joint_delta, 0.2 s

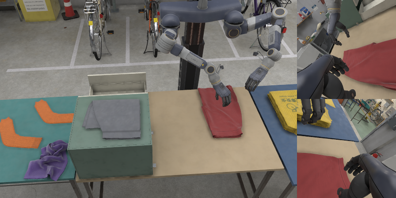R joints 9 107 -118 88 80 -33 46, 504 78 989, 0 0 -100, 71 70 0, 48, tips 15 16 124, 21 78 126, 4 78 126, -13 79 121, -27 81 110. L joints 86 103 -108 106 137 -42 -62, 406 287 1006, 4 -7 -100, -56 82 -8, 50, tips 14 -14 124, 21 -79 125, 4 -79 125, -13 -80 122, -28 -82 110. Torso joints 620. Base. Camera 1637 -424 2181, -70 3 -71, 6 100 -2

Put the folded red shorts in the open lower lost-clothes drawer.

R512500513506505489491501t501500500i500500500m500500500r500499500l500500500 L506472532498445478555501t500500500i500500500m500500500r500500500l500500500 T498
